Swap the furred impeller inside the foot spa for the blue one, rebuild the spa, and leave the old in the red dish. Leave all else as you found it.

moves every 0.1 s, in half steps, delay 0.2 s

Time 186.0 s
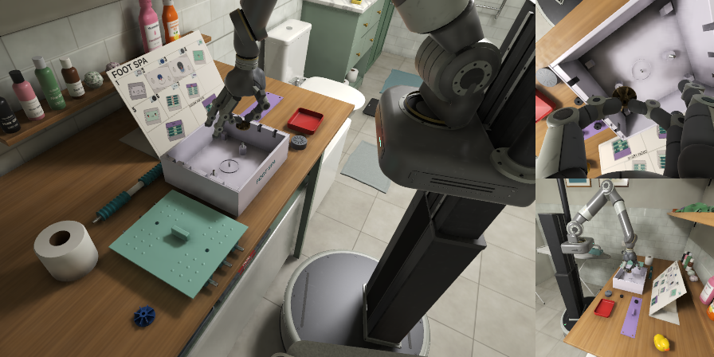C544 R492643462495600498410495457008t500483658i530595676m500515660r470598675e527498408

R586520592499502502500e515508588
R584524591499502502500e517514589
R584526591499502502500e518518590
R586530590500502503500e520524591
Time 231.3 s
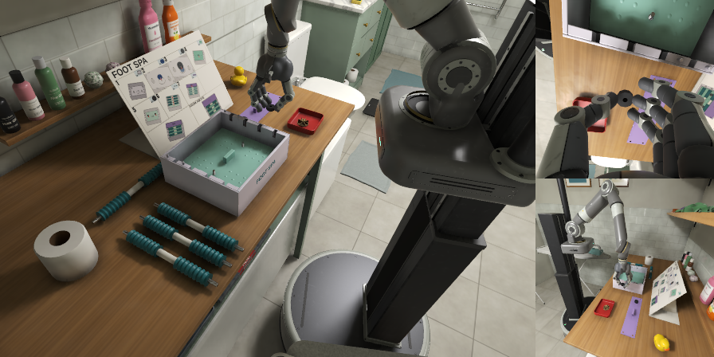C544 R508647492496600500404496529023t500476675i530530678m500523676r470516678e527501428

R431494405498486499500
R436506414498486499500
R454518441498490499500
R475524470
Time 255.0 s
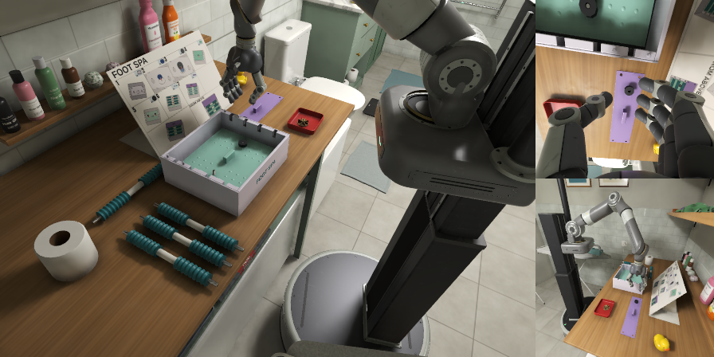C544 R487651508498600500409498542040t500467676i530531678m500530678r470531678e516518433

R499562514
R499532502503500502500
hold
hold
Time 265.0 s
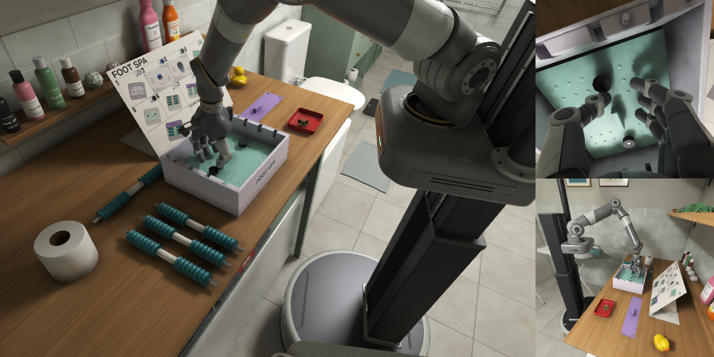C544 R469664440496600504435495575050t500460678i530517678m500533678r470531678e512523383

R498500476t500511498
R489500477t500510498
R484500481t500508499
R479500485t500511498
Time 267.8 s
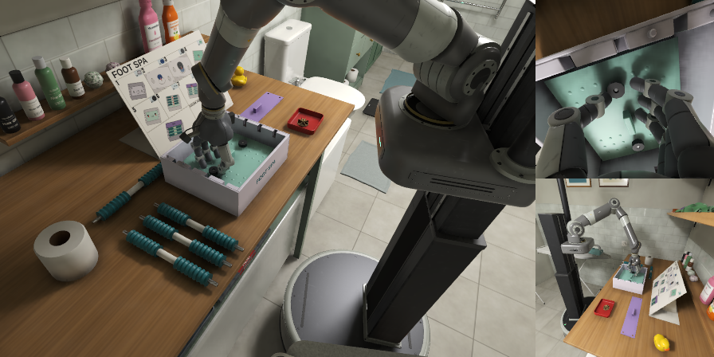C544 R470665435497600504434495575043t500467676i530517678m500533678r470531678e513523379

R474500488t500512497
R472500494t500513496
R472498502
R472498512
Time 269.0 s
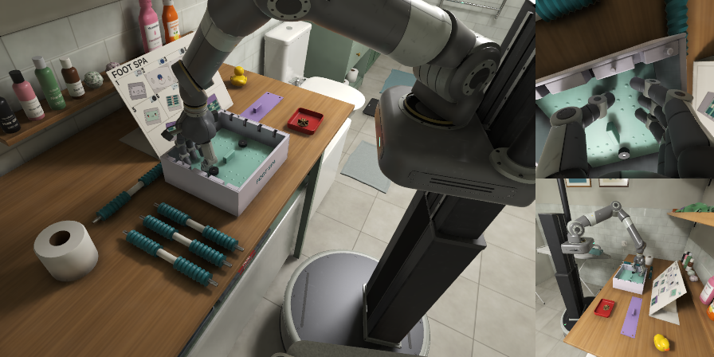C544 R459665438496600504435495576039t500471676i530517678m500533678r470531678e510528381

R529504514t500488502
R529504504t500487502
R531504495t500487502
R529504487t500488502
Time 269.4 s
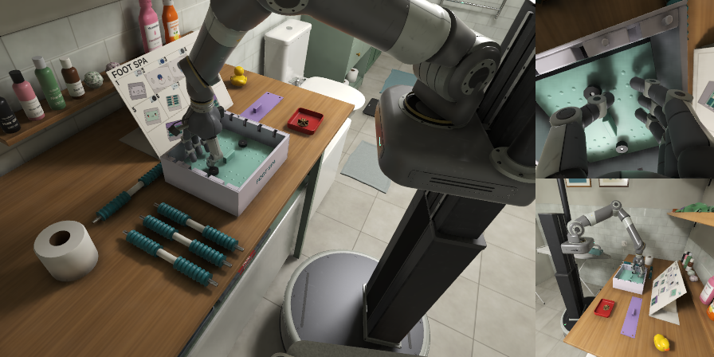C544 R463664443496600504435494576040t500469676i530517678m500533678r470531678e510526384

R525504479t500490502
R517502473t500496501
R511500471t500505499
R503500472t500514497
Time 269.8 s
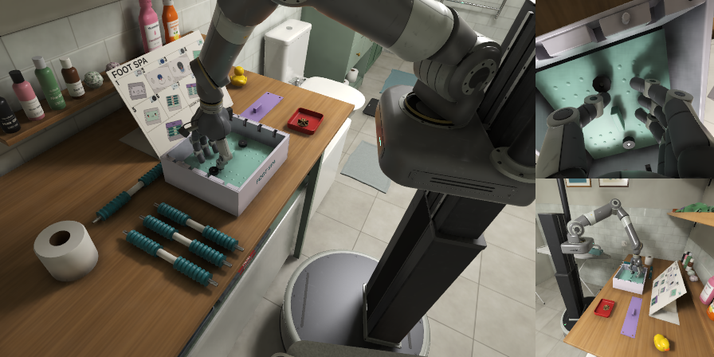C544 R469665440496600504434495575049t500461677i530517678m500533678r470531678e512523383

R499500474t500514497
R496500472t500512498
R494498468t500510498
R494500478
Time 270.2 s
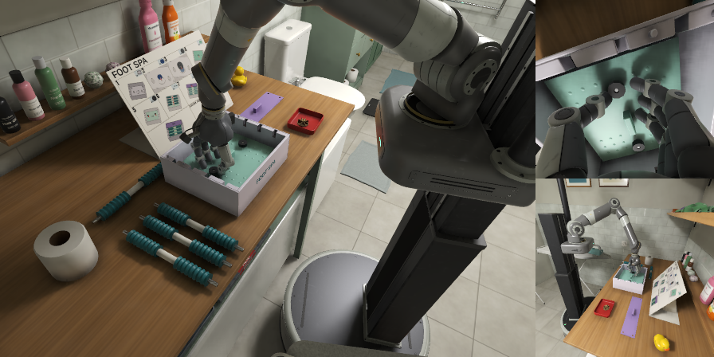C544 R470665434497600504434495575041t500469676i530517678m500533678r470531678e513523379

Rt500504499
R499500502t500499500
Rt500494500
R496500502t500489501
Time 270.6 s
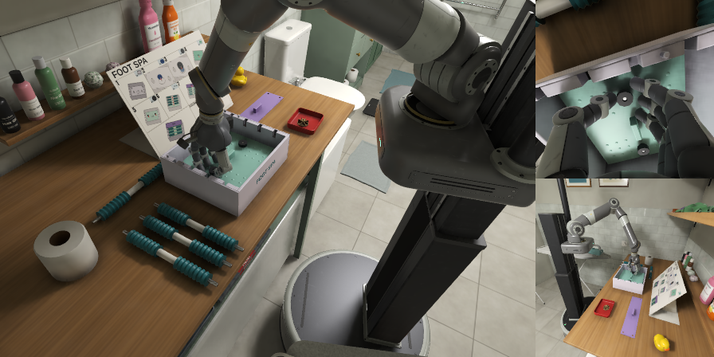C544 R469665430497600504435495575035t500475675i530517678m500533678r470531678e514523377

R484500501t500487501e496512495
R473500500t500495501e493518492
R470500500t500501500
R473500503t500505500
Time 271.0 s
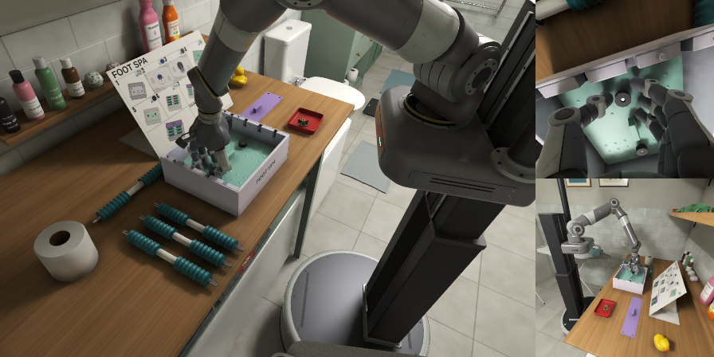C544 R468665431496600504435495575043t500466676i530517678m500533678r470531678e514523377

R477500508t500505500
R477500515t500509500
R482500521t500512499
R488500526t500513498
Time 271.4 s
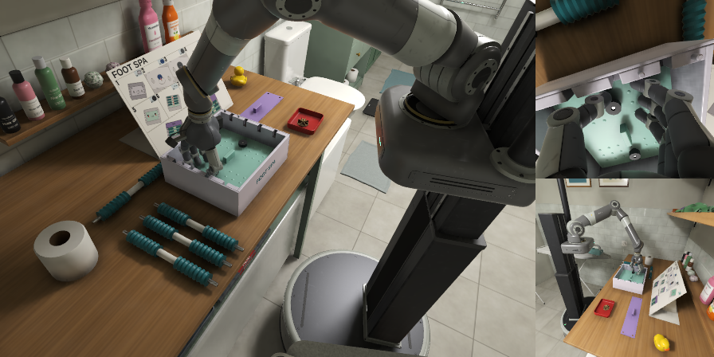C544 R462665431497600504435495576044t500466676i530517678m500533678r470531678e512527377

R498500530t500511497
R506500529t500504498
R508500523t500495500
R513500519t500492502
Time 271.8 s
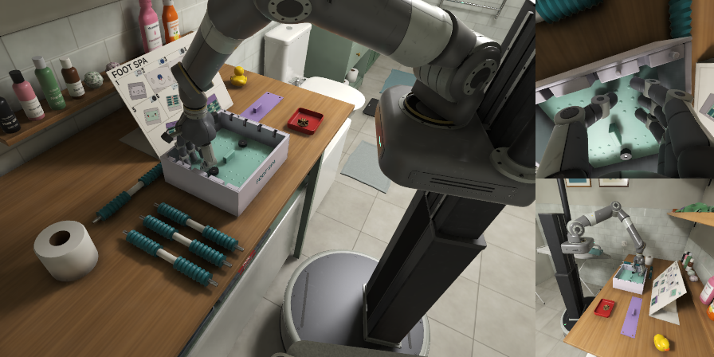C544 R459665437497600504435495576031t500478675i530517678m500533678r470531678e510528381

R518500516t500492502
R523500512t500493501
R527500507t500489502
R527500500t500485502
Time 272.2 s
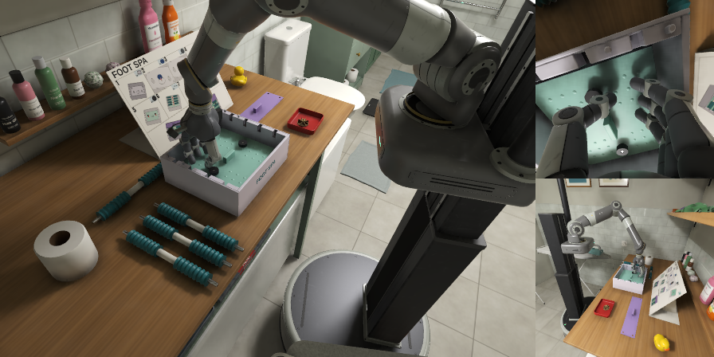C544 R462665441496600504435495576035t500474675i530517678m500533678r470531678e510527384

R527502490t500484502e507492490
R526502482t500484502
R517502473
R510500473t500495501
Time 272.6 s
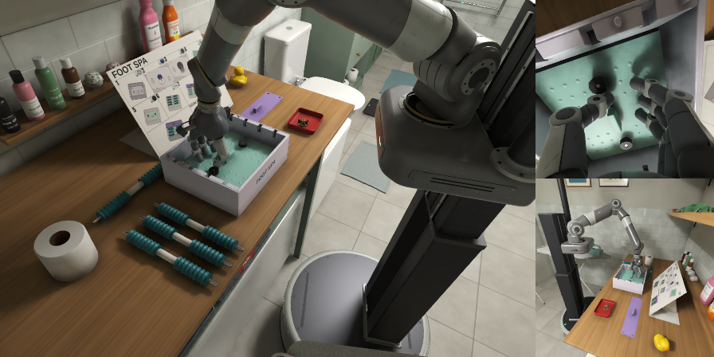C544 R468665442496600504435495575044t500466676i530517678m500533678r470531678e511524383

R502500474t500507500
R498500476t500511499
R491500479t500510499
R485500479t500508499
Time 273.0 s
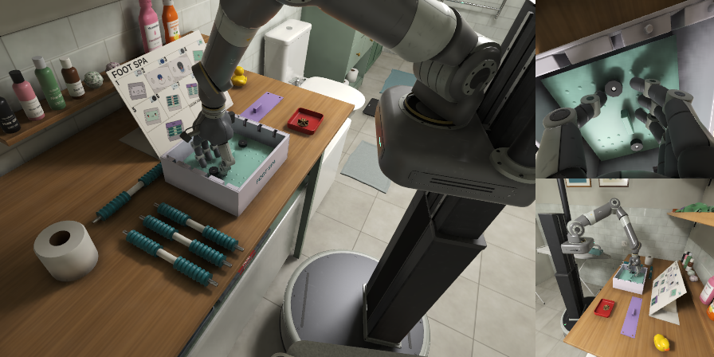C544 R470665436496600504435495576050t500460677i530517678m500533678r470531678e513523380

R479500485t500511497
R478500489t500514496
R475498494t500516495
R472498502t500517495
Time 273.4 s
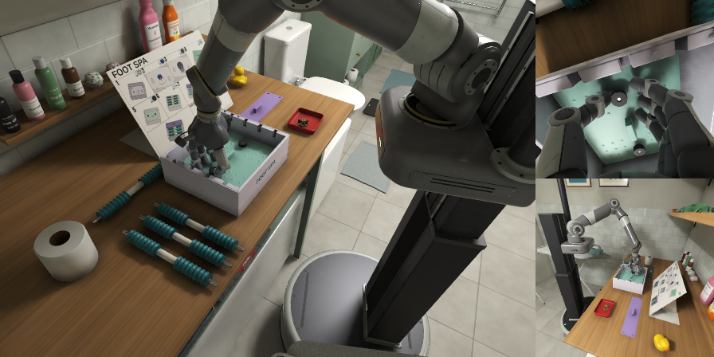C544 R467665431497600504435495576043t500467676i530517678m500533678r470531678e513525377

R472500512
R476500520t500510497
R482500524t500500501
R490500525t500489504
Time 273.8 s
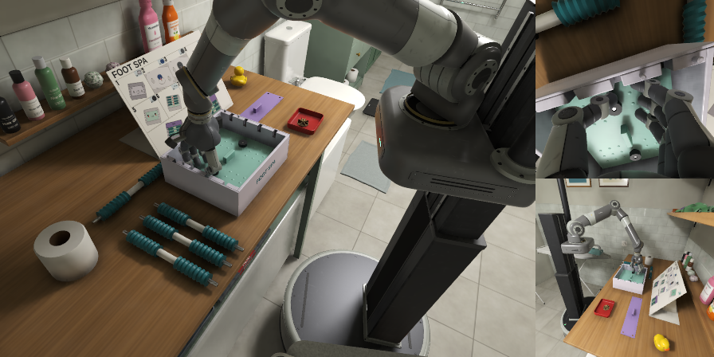C544 R461665430497600504435495576032t500478673i530517678m500533678r470531678e512527377

R496500526t500488504
R503500527
R510500524t500493501e497502508
R519502521t500491501e499498509
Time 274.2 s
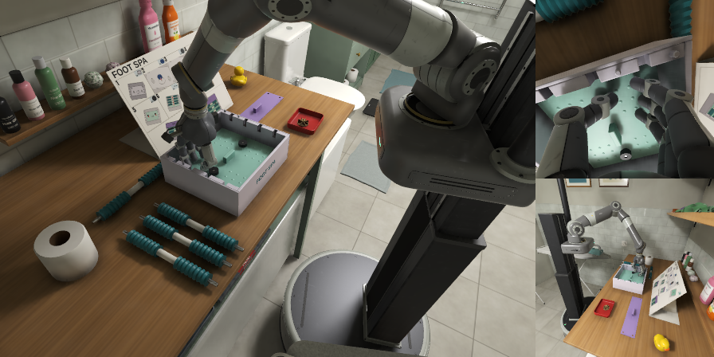C544 R459665436497600504435495576035t500475675i530517678m500533678r470531678e510528381

R523502516t500488501e500492510
R526502512t500485502
R529502504t500484502
R532504496t500484503
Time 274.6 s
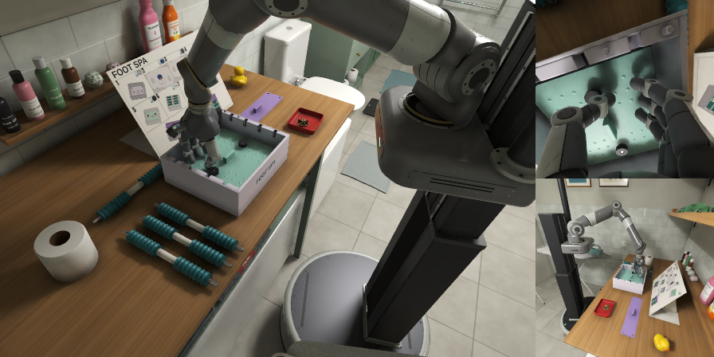C544 R462665442496600504435494576039t500471675i530517678m500533678r470531678e510527384

R529504487
R525502479t500489503
R517502473t500497502
R510500473t500509500
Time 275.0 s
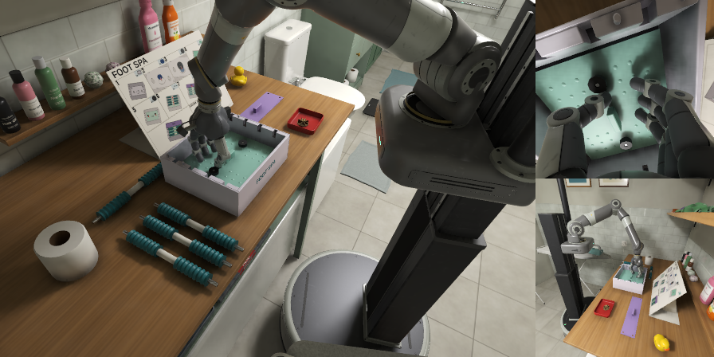C544 R467665442496600504435495575046t500463677i530517678m500533678r470531678e511525384

R503500475t500515498
R499500474t500511498
R497500470t500509497
R494498468t500507496
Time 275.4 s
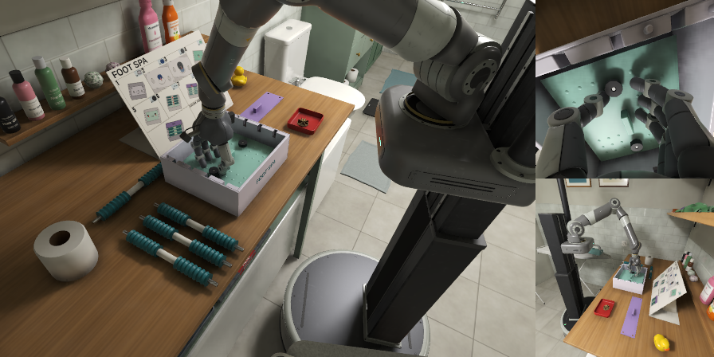C544 R470665436496600504435495575046t500464678i530517678m500533678r470531678e513523381

R495500479t500507496
hold
Rt500499500
Rt500494503
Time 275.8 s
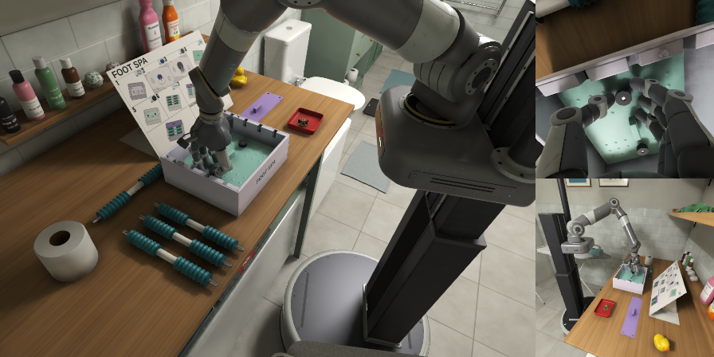C544 R469665431496600504435494575037t500473674i530517678m500533678r470531678e514523377

R500498503t500491504
R501500513t500492504
R501500523t500497501
R498500516t500502499
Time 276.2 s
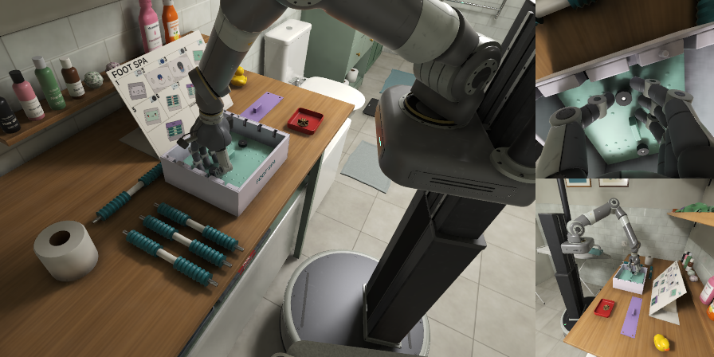C544 R469665431496600504435495575040t500470676i530517678m500533678r470531678e514523377

R492500504t500505498
R488500496t500509496
R486498492t500512496
R486498492t500514495
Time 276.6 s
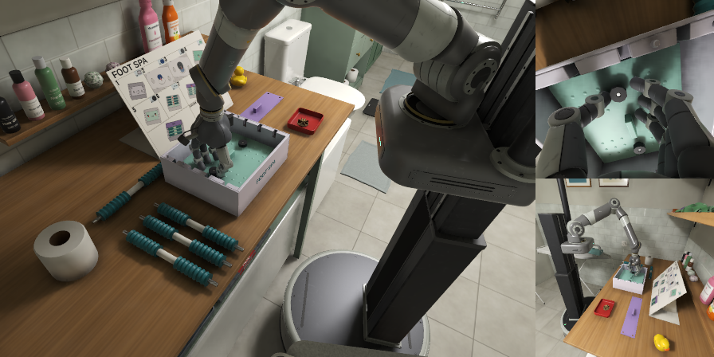C544 R469665433497600504434495575045t500465677i530517678m500533678r470531678e513523379

R485498494t500517495
R484496495t500517495e501510486
R484496495t500516496e501508488
R484496495t500514497
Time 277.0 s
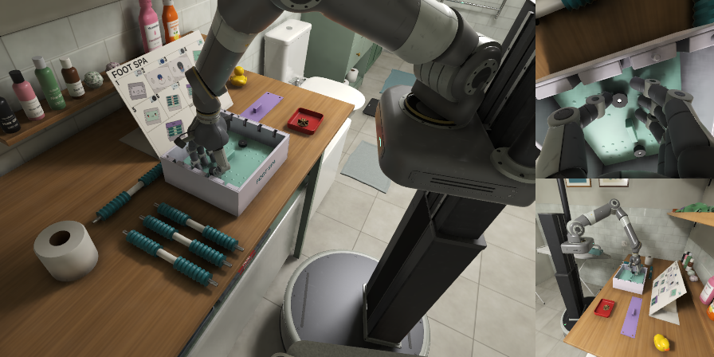C544 R467666431497600504434495575042t500468675i530517678m500533678r470531678e513524378

R491498496t500511498
R508500496t500504501
R524500498t500496503
R533500509t500487504
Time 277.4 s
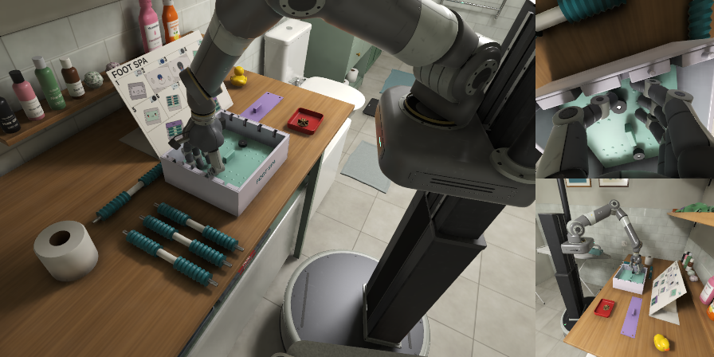C544 R464665429497600504435495576033t500477674i530517678m500533678r470531678e513525375

R529500521t500483504
R513500527t500486501
R497500525t500496499
R489500512t500503498
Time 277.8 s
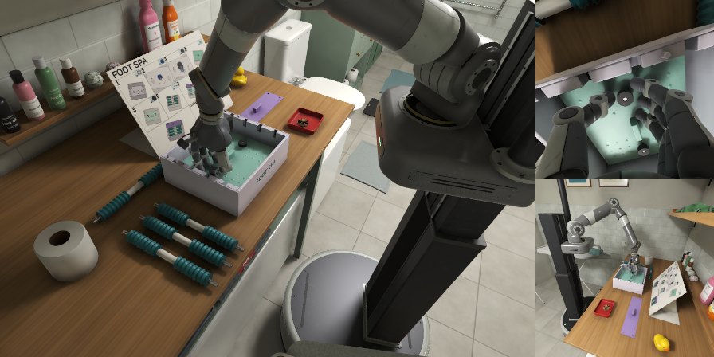C544 R470665431496600504435494576040t500469677i530517678m500533678r470531678e514522377

R489500502t500506498
R489500495t500508498
R486500492t500513497
R486500492t500517496
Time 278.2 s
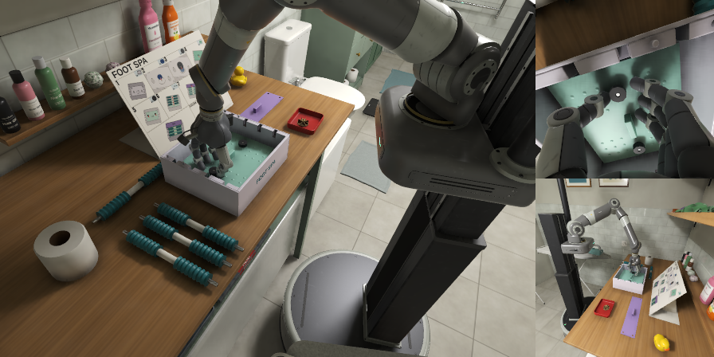C544 R469665434497600504434495575046t500464677i530517678m500533678r470531678e513524379

R486498492t500518495
R482498494t500518495
R482498497t500517494
R485496497t500515495
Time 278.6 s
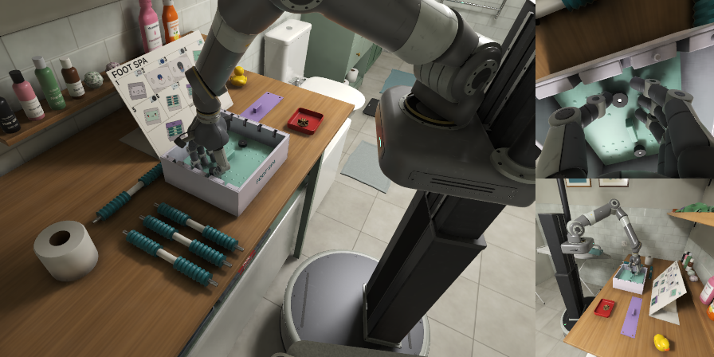C544 R467666431497600504435495575040t500470676i530517678m500533678r470531678e513525377

R491498496t500511496
R507498498t500505499
R523500499t500496502
R530500510t500488504e504490501
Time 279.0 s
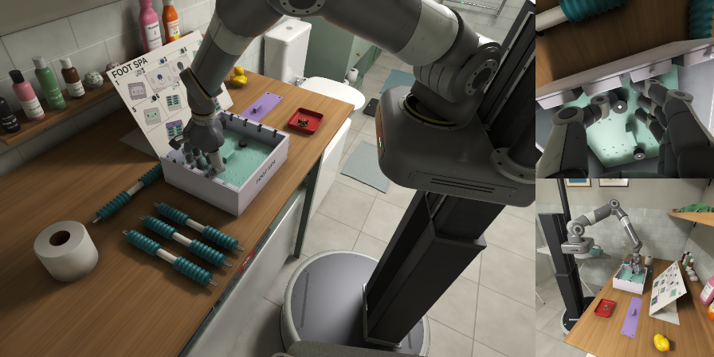C544 R465665429497600504435495576032t500478673i530517678m500533678r470531678e513525376

R527500520t500482504
R513500527t500482504
R497500525t500493501
R491500513t500502500
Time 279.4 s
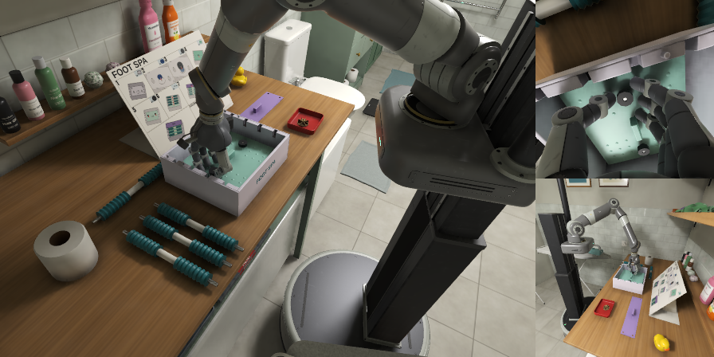C544 R470665431496600504435495576040t500470676i530517678m500533678r470531678e514523377

R489500502t500507498
R489500495t500507499
R489500492t500510498
R487498491t500514496
